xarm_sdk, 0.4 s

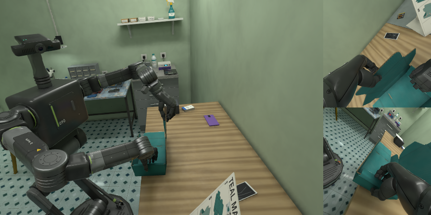R 473 2 907, 0 3 -100, -30 95 3, 35, tips 16 23 124, 21 73 125, 5 73 124, -12 72 121, -27 72 109. L 543 133 1101, -15 -1 -99, -98 -9 15, 0, tips 16 -41 123, 21 -54 126, 5 -51 124, -13 -47 122, -28 -50 110. Base. Camera 805 -613 1548, -32 84 -44, 95 31 -8
right.set_servo_cartesian([473.3, 1.8, 906.8, 178.5, 0.2, -162.8])
right.set_gripper_position(307)
right.move_thumb(16.1, 23.5, 123.8)
right.move_index(21.4, 73.3, 125.1)
right.move_middle(5.2, 73.0, 124.4)
right.move_ring(-12.0, 71.7, 121.3)
right.move_little(-26.9, 72.2, 109.2)
left.set_servo_cartesian([543.1, 132.6, 1101.1, 171.1, 0.1, -84.7])
left.set_gripper_position(0)
left.move_thumb(16.1, -40.7, 123.5)
left.move_index(21.0, -53.6, 126.1)
left.move_middle(4.9, -51.0, 123.5)
left.move_ring(-13.0, -47.3, 121.7)
left.move_little(-27.9, -49.6, 109.6)
base.move(0.0, 0.0, 0.0)

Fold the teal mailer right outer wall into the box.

right.set_servo_cartesian([473.3, 1.7, 906.7, 178.5, 0.1, -162.8])
right.set_gripper_position(284)
right.move_thumb(15.8, 25.6, 123.8)
right.move_index(21.3, 73.4, 125.1)
right.move_middle(4.2, 72.0, 124.4)
right.move_ring(-12.0, 71.6, 121.3)
right.move_little(-27.1, 72.0, 109.2)
left.set_servo_cartesian([531.1, 128.3, 1100.8, 174.4, 0.1, -84.7])
left.move_thumb(20.5, -77.9, 101.4)
left.move_index(19.0, -27.6, 112.6)
left.move_middle(5.0, -43.2, 119.4)
left.move_ring(-11.7, -42.6, 119.3)
left.move_little(-27.8, -50.3, 109.6)
